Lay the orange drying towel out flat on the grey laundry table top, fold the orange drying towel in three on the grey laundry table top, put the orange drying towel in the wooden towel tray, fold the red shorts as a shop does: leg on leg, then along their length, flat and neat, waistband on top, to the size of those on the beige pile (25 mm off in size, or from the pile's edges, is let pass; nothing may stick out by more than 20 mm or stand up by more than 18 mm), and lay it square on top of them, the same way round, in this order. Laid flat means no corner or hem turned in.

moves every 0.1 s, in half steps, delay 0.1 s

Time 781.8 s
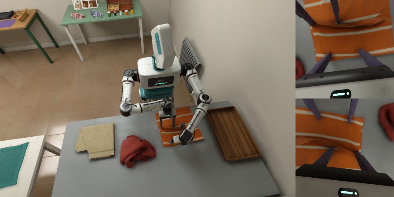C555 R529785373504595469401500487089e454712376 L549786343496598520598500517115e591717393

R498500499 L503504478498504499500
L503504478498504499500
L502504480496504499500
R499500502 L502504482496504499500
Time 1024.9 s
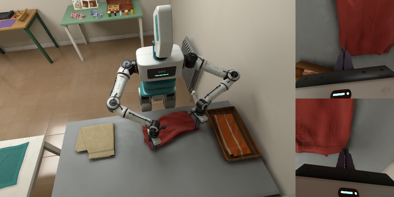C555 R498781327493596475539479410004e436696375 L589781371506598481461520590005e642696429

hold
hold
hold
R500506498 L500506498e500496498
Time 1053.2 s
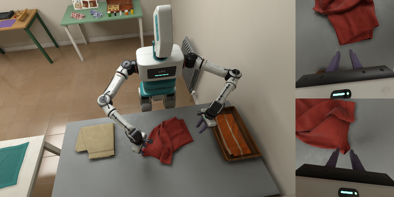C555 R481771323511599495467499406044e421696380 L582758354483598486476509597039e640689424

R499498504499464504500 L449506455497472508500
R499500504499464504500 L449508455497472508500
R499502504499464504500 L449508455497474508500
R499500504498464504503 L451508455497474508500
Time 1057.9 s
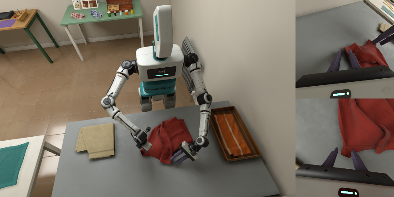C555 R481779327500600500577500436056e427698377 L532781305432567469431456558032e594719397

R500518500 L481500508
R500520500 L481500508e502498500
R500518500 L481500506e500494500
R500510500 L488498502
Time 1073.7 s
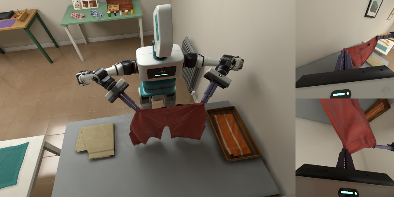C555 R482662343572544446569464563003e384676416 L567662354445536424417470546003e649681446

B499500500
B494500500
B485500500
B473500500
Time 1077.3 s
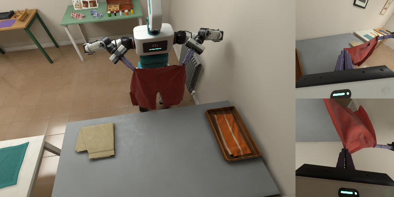C555 R470680432571549451569458559003e369681506 L555680443444543429417463542003e642683538

R498592500506500501500 L502592500504500499500
R498592502504500501500 L502592500504500499500
R500590502504500501500 L502592500506500501500
R498590500506500501500 L502592500506500501500
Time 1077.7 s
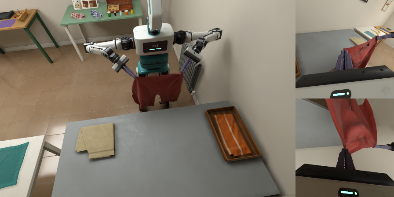C555 R470701432572551453569456557003e368684512 L555700443444545431418461541003e641684546

R498590498 L502592498506500499500
R499586492504502502500 L503588492504498499500
R500582486505504505500 L504584486504496499500
R500582482505504505500 L504582482504496497500
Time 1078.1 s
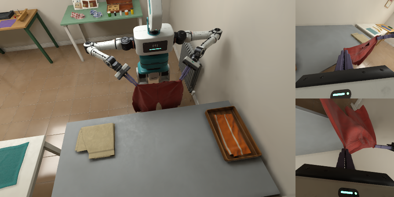C555 R470717431571554454570455555003e368684513 L555717442444547432417460540003e641684546

R502582482505504505500 L504582480504496497500
R500580482505504505500 L504582482504496497500
R500580482505504505500 L504582482504494497500
R500580482505504505500 L504582482504494497500
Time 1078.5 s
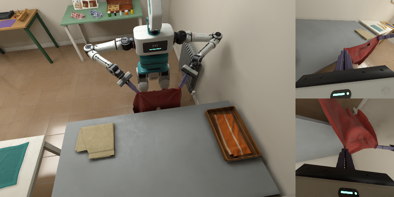C555 R471736427568558455573456552003e369687507 L556736438447550432416461537003e641689540

R500580482505504505500e510512465 L504580482504496497500e496528467
R500580482504504502500 L504580482504496497500
R500572482504504502500 L504574484504496497500
R499546492 L501546492
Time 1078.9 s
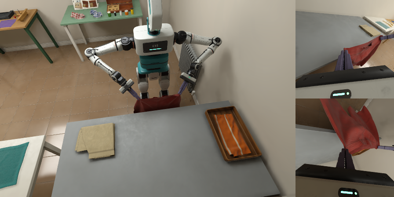C555 R472754423565561455575456549003e371690499 L556754434450554432414461533003e640696533

R498514498 L502514498
R498500502500502502500
hold
hold
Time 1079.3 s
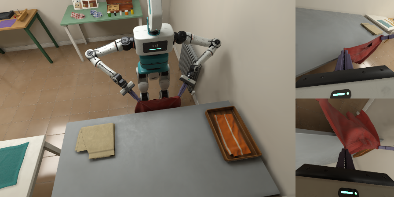C555 R472757422564563455576456547003e372692496 L557757433451554432413461532003e640699531

hold
R498518484502502500500 L504518484502498498500
R498540466506506503500 L508540467506498499500
R501550460506508503500 L509550461508498499500
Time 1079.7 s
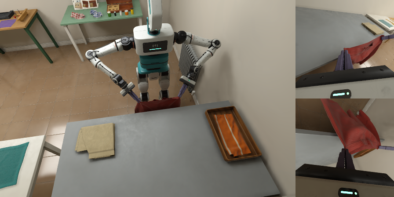C555 R472760420563563455577456546003e373693495 L557760431452555432413461531003e639700530

R499550462506508503500 L511550463506498499500
R497548461506508503500 L512550465506498497500
R497546459505508505500 L513546461506496497500
R498538453505508505500 L512536455506496497500
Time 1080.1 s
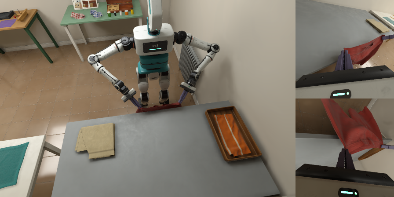C555 R473772410559567456580455540003e379699485 L559772421453559435412460527003e636706520

R499526447505510505500 L512528451507496495500
R499518445505510505500 L513522447507496495500
R499518443505510505500 L515520447507496495500
R499520441505510507500 L515520445506496497500
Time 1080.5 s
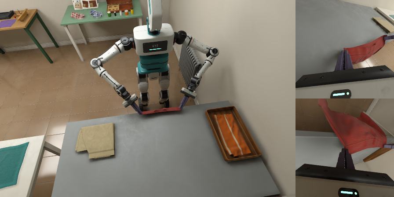C555 R474777401556570456583456534003e384701479 L560777412455563437411461524003e633708512

R499518441503510506500 L515518445506496497500
R499510443503508504500 L515514447505496495500e477492455
R499504443501508504500 L515506447505496495500e477492457
R499502443501508506500 L515502445e477496461
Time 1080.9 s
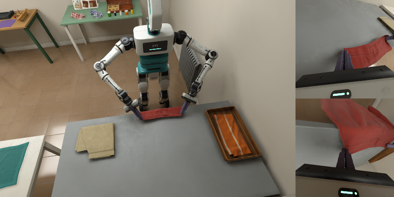C555 R475781389552574456586457529003e392703471 L562780400457566439410461521003e628707502

R499502443501508506500 L515506447502498496500
R499500441501508504500 L515504447502498496500
R499500441499508504500 L515504447502496496500
R497502443499508506500 L515504445
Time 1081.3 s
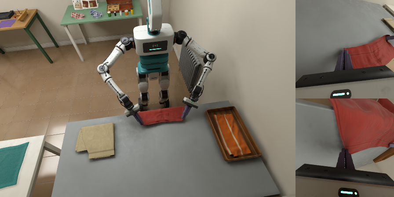C555 R477781378548576456588459525003e400705464 L563781389458568440410461519003e622708494

R497502447501506506500e544498471 L516504450501496496500
R494500465 L514502470
R494498483 L510500487
R491498493498504502500
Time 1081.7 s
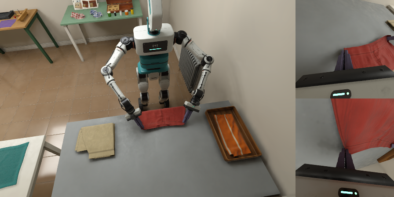C555 R478782370545578456589461523003e408705459 L564782381460569440409462517003e617710488

L508502499
hold
hold
hold
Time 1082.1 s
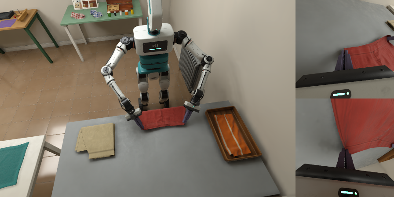C555 R478782370545578455590461522003e408705459 L564782381460569440409462517003e616710488

hold
hold
hold
hold
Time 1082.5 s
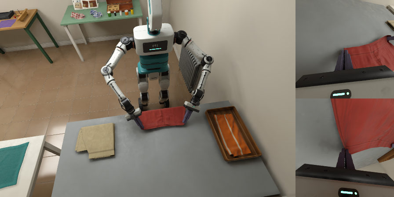C555 R478782370545578455590461522003e408705459 L564782381460569440409462517003e616710488

hold
hold
hold
hold
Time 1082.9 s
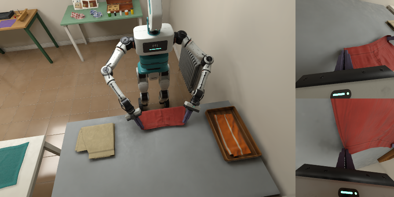C555 R478782370545578455590461522003e408705459 L564782381460569440409462517003e616710488

hold
hold
hold
hold
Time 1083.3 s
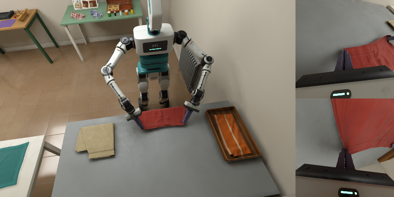C555 R478782370545578455590461522003e408705459 L564782381460569440409462517003e616710488

hold
hold
hold
hold
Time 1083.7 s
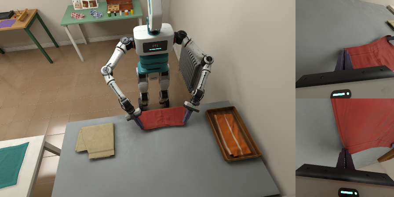C555 R478782370545578455590461522003e408705459 L564782381460569440409462517003e616710488

hold
hold
hold
hold
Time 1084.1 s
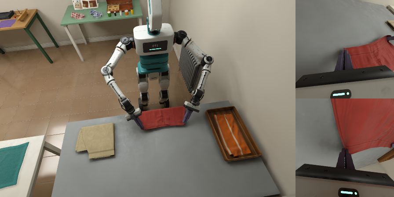C555 R478782370545578455590461522003e408705459 L564782381460569440409462517003e616710488

hold
hold
hold
hold
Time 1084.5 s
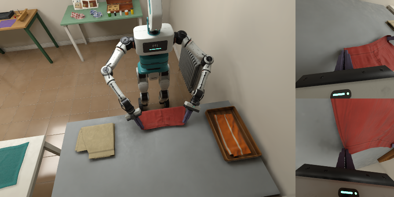C555 R478782370545578455590461522003e408705459 L564782381460569440409462517003e616710488

hold
hold
hold
hold
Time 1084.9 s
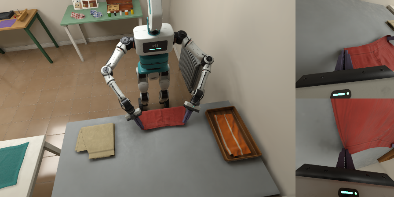C555 R478782370545578455590461522003e408705459 L564782381460569440409462517003e616710488

hold
hold
hold
hold
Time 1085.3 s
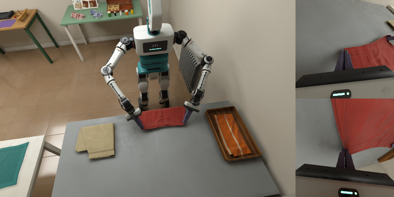C555 R478782370545578455590461522003e408705459 L564782381460569440409462517003e616710488

hold
hold
hold
R495502505 L503504506
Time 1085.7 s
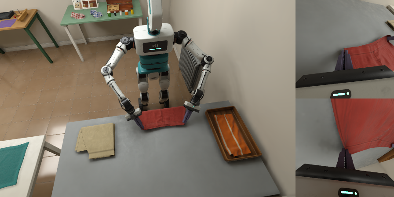C555 R478782370545578455590461522003e408705459 L564782381460569440409462517003e616710488

R498504512 L498504514
R497502508 L499502510
hold
R496500499 L502502500502500500500
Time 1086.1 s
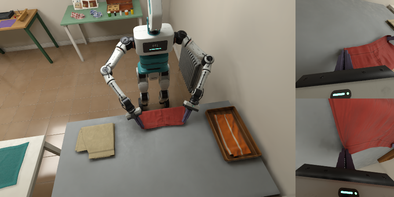C555 R478782372544578455590462522003e407705460 L563782383460569439409463517003e617709489

hold
hold
B501500500
B506500500
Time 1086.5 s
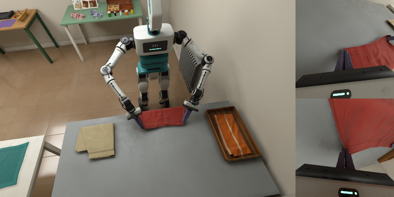C555 R478782372544578455590462522003e407705460 L563782383460569440409462517003e617709489

B515500500
B527500500
B539500500
L504502497 B548500500
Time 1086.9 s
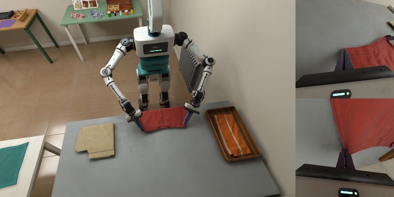C555 R479782364544578455590462522003e408705454 L564782375460569440409462517003e618709483

B555500500
B561500500
B564500501
B564500501
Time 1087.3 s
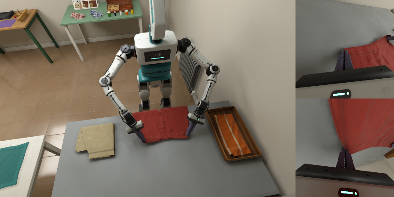C555 R482782339544578455590462522003e411705430 L568782350460569440409462517003e621709459

B563500500
B559500500
B553500500
B546500500
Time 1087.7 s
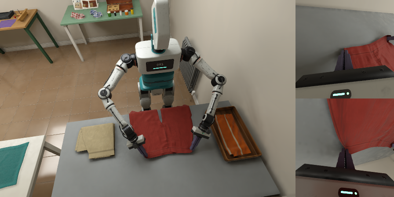C555 R486783309544578455590462522003e415705397 L572782320460569440409462517003e625709426

B537500500
B526500500
B514500500
hold
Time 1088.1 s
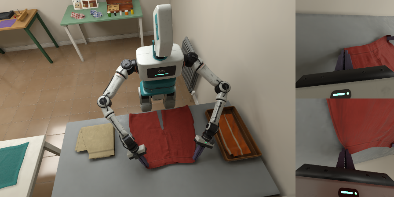C555 R488783297544578455590462522003e416705386 L573782308460569440409462517003e627709415

hold
hold
hold
hold
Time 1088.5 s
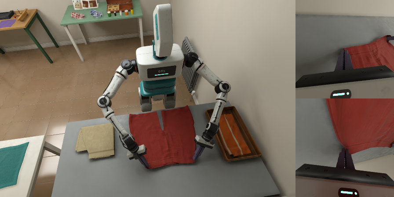C555 R488782297544578455590462522003e417705385 L573782308460569440409462517003e627709414

hold
R500502498503502508500 L498502498509494493500
R501506496504506517500 L499506496518490484500
R499506492506508519500 L503506492521488478500
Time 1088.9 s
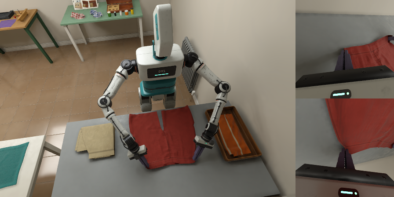C555 R488783297541580456591465521003e418704384 L573783308464573442407464513003e626708413

R501506494506506519500 L503506492521486478500
R501504494505506521500 L503506492521486480500
R497506494505508521510 L503506494520488482510
R497504494502504512505 L504504497514492488505
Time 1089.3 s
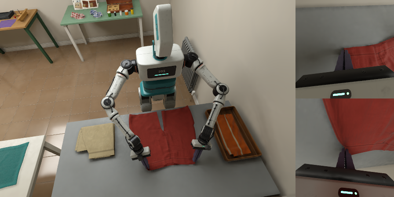C555 R488784295526587458596478515003e425701380 L573784306481585452403477499003e618703404

R494502497501502504510 L506504501505498495510
R492502499 L508502503500500498500
R490500499500500500515 L510502501500500498515
R496500501500500500500 L504500501
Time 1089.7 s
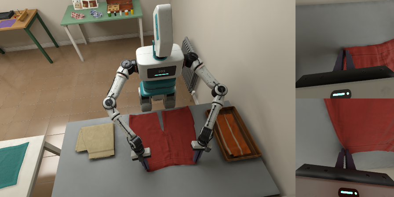C555 R487784295523588458597481514020e427701379 L575784306485588455402482496020e615702402

R494500499 L504500501
R488500498 L510500501
R480502497 L516500502
R478502497 L520500503
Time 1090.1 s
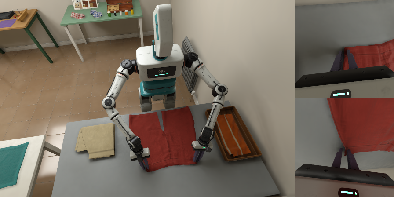C555 R485784294522588458597481513021e427701379 L577784307485588455402482496020e615702402

R476500495 L522500501
R476500495 L520500501
R476500495 L520500501
R476500495 L520500503
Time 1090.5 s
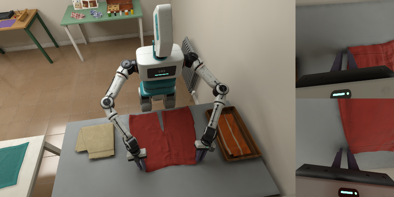C555 R479785293523588458597481513020e423701380 L582784307485588455402482496020e618702404

R478494497 L520496505
R491470505 L513472512e521478511
R504444513 L505446521e532464518
R508434517 L505432527e537462525
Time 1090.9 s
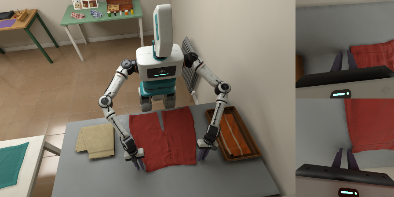C555 R476780294523588458597481513020e421700381 L584780309485588455402482496020e621700405

R510438515e483464504 L503438527e531466522
R507462509e492476501 L500462514
Re498490500
hold
